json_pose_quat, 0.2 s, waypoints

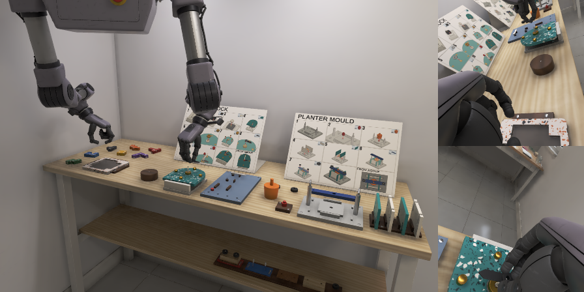R 163 -251 109, 0 0 -100, -63 78 0, 8, tips 15 35 124, 21 58 125, 5 57 125, -12 42 56, -28 40 51. L 365 134 115, -14 -4 -99, 0 100 -4, 14, tips 15 -26 109, 23 -67 110, 5 -43 74, -11 -40 66, -27 -38 59. Base. Camera -1009 -210 511, 95 -12 -28, -12 -99 2
{"right": {"position": [0.163, -0.251, 0.109], "rotation": [0.000, -0.334, 0.942, 0.001], "gripper": 0.008, "thumb": [0.015, 0.035, 0.124], "index": [0.021, 0.058, 0.125], "middle": [0.005, 0.057, 0.125], "ring": [-0.012, 0.042, 0.056], "little": [-0.028, 0.040, 0.051]}, "left": {"position": [0.365, 0.134, 0.115], "rotation": [0.072, -0.002, -0.997, 0.020], "gripper": 0.014, "thumb": [0.015, -0.026, 0.109], "index": [0.023, -0.067, 0.110], "middle": [0.005, -0.043, 0.074], "ring": [-0.011, -0.040, 0.066], "little": [-0.027, -0.038, 0.059]}, "base": [0.000, 0.000, 0.000]}

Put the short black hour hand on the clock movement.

{"right": {"position": [0.164, -0.241, 0.099], "rotation": [-0.001, -0.334, 0.942, 0.002], "gripper": 0.000, "thumb": [0.016, 0.043, 0.122], "index": [0.021, 0.055, 0.124], "middle": [0.005, 0.053, 0.123], "little": [-0.027, 0.039, 0.052]}, "left": {"rotation": [0.072, -0.002, -0.997, 0.021], "thumb": [0.016, -0.026, 0.109], "middle": [0.005, -0.043, 0.073], "ring": [-0.012, -0.040, 0.065]}}
